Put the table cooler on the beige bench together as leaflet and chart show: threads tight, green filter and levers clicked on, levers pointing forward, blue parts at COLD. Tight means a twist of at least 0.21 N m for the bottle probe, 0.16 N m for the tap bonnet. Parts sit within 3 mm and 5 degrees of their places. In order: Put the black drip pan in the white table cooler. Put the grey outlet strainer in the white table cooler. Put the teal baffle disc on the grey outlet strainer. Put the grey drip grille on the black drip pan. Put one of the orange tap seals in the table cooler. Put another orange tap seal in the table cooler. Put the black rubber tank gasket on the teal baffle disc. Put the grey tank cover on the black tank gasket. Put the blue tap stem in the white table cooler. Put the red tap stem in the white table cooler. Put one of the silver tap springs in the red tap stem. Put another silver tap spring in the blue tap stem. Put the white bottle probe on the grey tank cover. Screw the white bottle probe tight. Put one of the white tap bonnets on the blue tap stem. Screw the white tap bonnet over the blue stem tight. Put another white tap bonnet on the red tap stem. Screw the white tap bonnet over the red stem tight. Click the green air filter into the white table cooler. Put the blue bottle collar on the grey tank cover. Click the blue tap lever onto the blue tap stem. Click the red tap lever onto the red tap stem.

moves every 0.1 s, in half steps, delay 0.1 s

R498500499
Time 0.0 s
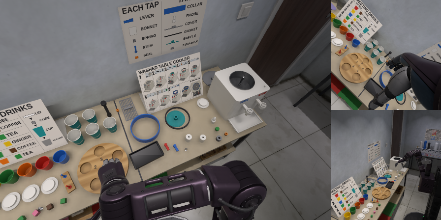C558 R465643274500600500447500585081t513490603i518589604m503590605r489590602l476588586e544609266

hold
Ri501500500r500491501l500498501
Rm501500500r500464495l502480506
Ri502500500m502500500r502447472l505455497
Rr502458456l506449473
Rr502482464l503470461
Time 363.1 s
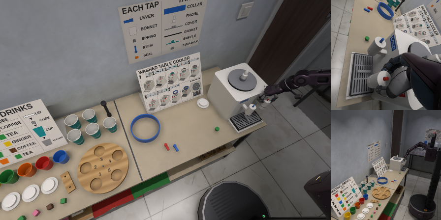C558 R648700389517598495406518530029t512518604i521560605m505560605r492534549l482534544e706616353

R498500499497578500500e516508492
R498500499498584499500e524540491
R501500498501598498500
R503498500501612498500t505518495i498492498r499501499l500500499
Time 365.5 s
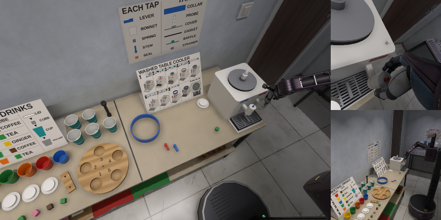C558 R648700389491598485550517585043t512511604i520567605m505567605r491534550l481534545e692615358

R497498498500386500500l500500502
R497498498500386500500r500500502l500500501
R497498498499388502500r500500502l500500501e547504478
R497500498500394503500l500500501
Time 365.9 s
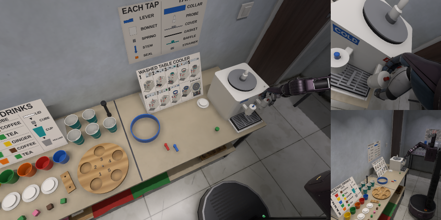C558 R648700389506598483473518594043t512511604i520567605m505566605r491534554l482534548e705618353

R496500499500398503500r500500501l500500501
R494500501500406500500m501502500
R494500501500414500500
R497500498500416500500
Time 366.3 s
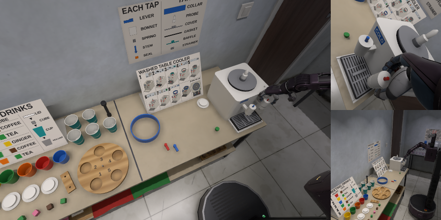C558 R648700389515598490418518555043t512511604i520567605m505567605r491534555l482534549e709617351

R499498494500410500500e498544499
R501498496500400500500
R501500496499394502500m500499500
R496500495499388502500e451522521
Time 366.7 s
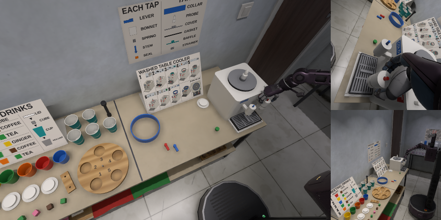C558 R648700389518598501402518494044t512511604i520567605m506568605r491534555l482534549e708624352

R496498495500384500500
R498498496502384501500
R501500496500396500500e441502518
R501500496501414498500e443484519
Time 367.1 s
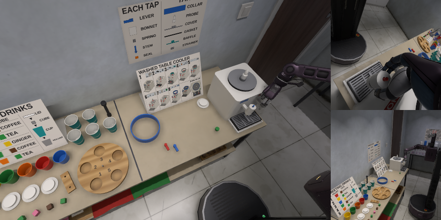C558 R648700389511599513435517426043t512511604i520567605m506567605r491534555l482534549e697628356

R501496498501442498500
R501496498501472498500e481488505
hold
hold
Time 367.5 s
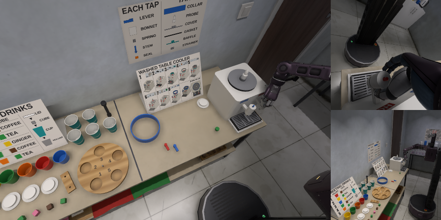C558 R648700389506599516464517408043t512511604i520567605m506567605r491534555l482534549e689626359

R500500497
Rt501505500i500495500m500495500l501499501
hold
Rt500505500i500495500m500495500
Rt500504500i500495500m500495500
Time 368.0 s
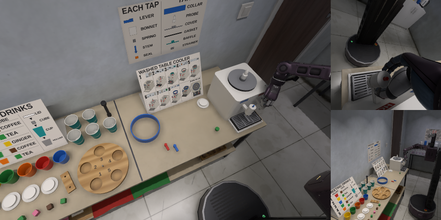C558 R648700389506598516464517408036t513514604i520564605m506563605r492534555l482533550e689625359

Rt500504500m500495500
Ri500499500m500498500
Rt501510498i499496499m500496498r500500498l500500498
Rt501517496i499493498m499493497
R498500499500510500500t501517496i499492498m499492497r500500497l501500498
R497498498500550500500t502518496i499490498m500490497l501500498
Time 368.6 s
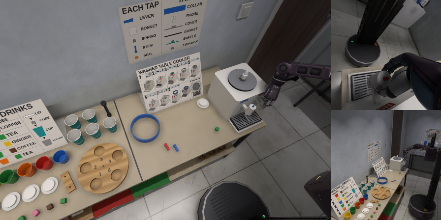C558 R648700389506599516464517408030t512518604i520561605m505560605r492534554l482533548e689625359

R497498498500590500500r500500498e550490488
R497498500502612501500r500500498l500500498
R497498500502614501500r500500498l500500498
R499498502500616500500e557474478
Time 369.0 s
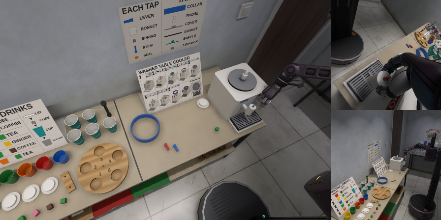C558 R648700389514598511423518438029t512518604i520560605m506560605r492534551l483533547e697624357

R500500500500612500500r500500498l500501498
R500498500500604500500e537474485
R500498500502592501500
R500498500502586501500t503518495r500501499l500501499
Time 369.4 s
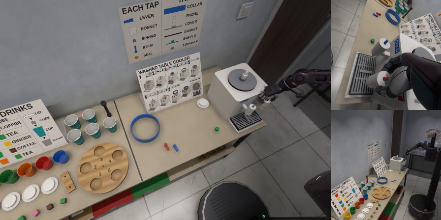C558 R648700389518598497403518517030t512518604i520560605m506560605r492534549l482534544e706619353

R498498499500582500500e504484498
R500500497498578499500e519516492
R500500497500584500500
R501498498500600500500r500501499l500501499
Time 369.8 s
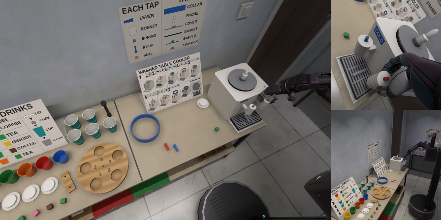C558 R648700389513598488427518566029t512518604i520560605m506560605r492534548l482535543e708616352

R501498498500612500500
R501500498500618500500e481538508
R501500498501618498500e465528516
R501498498498616499500e450514522
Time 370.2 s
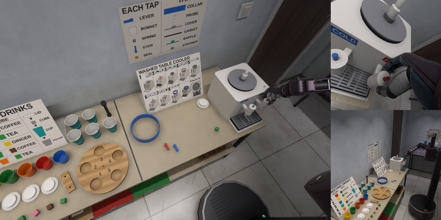C558 R648700389500598483494517598029t512518604i520560605m506560605r492535547l482535542e708622352

R500500497498616499500e433490529
R501500496498616499500t504518495r499501499e421468531
R501498496500608497500
R500498497498592496500
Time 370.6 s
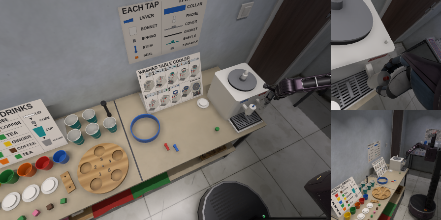C558 R648700389487598488567518572030t512518604i520560605m506560605r491536547l482535542e696620357

R500498497498566499500
R500498497498534499500
hold
hold
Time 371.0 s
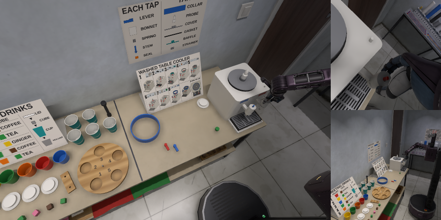C558 R649700389484599493589517542030t512518604i520560605m506560605r491536547l482536542e688620359

Rt504515497i499493499m499493498e496490502
Rt502506499i500497499m500497499
Rt500499500i500501500m500501500
R498498499499494502500t500497500i500503500m501503500
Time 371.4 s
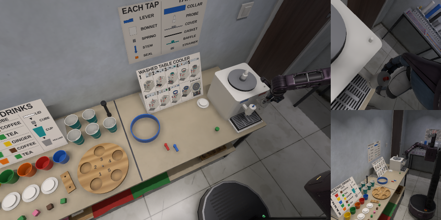C558 R649700389484599493589517542031t512517604i520560605m505560605r491536547l482536542e687618359

R497498500500456500500t500496500i500505500m500505500
R497498500500414500500t500495500i500506500m500507500r500500501l500499501
R497500498500390500500t500497500i500504500m500505500r500498505l501498504e541476489
R498498496500384500500t501499500m500502500r500499504l500499503e559496482
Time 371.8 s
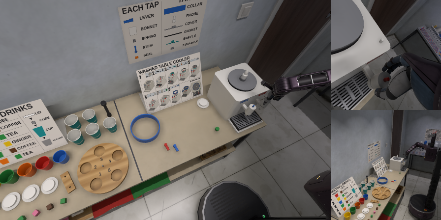C558 R648700390488598487566518573042t512512604i520566605m506566605r491536547l481535543e691617359

R495498496500384500500r500499506l501499505e575520474
R497500498500384500500
R498498499500386500500r500499504l501499503e559512475
R497498498500386500500r500500502
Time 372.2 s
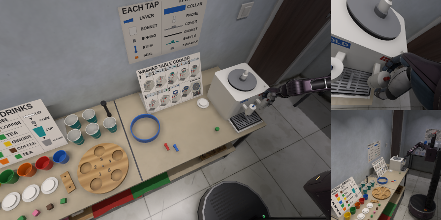C558 R648700389502598482492518598043t513512604i520567605m506567605r491534554l482533548e703618354

R495498496500392503500l500500501
R496500499499402502500
R496500502500410500500m500502500
R494500501500414500500
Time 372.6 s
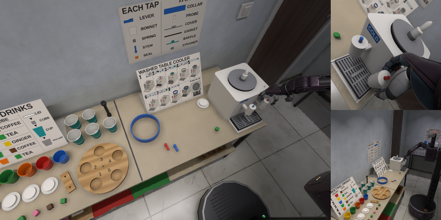C558 R648700389513598488429518568042t513512604i520567605m506566605r491534555l482533550e709617351

R496498499500416500500
R498498496500410500500
R499500494500402500500e489550504
R499500494499394502500m500499500
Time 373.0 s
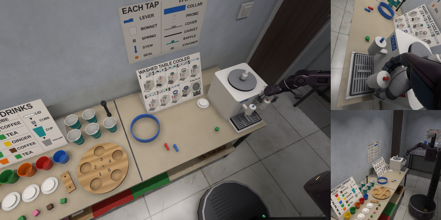C558 R648700389518598498403518514043t513512604i520567605m505568605r491534555l482533550e708620352

R499500494499388502500
R496500495500386500500e443518522
R498498496500384500500
R501498496500394500500e440502519
